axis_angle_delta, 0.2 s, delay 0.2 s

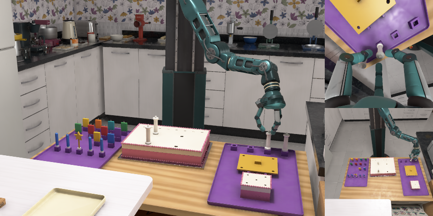R 465 361 113, 0 0 -100, -97 -26 0, 36, tips 0 -26 152, 23 13 153, -23 13 153. Base. Camera 1989 38 653, -95 -7 -29, -8 100 1

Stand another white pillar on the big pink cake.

position: -0.4 -0.1 -3.3; rotation: 0.22 0.57 0.80 0.9; gripper: 0.0; thumb: 0.0 1.6 -0.4; index: -1.6 -1.0 -0.5; middle: 1.7 -1.0 -0.5
base: 0.0 0.0 0.0
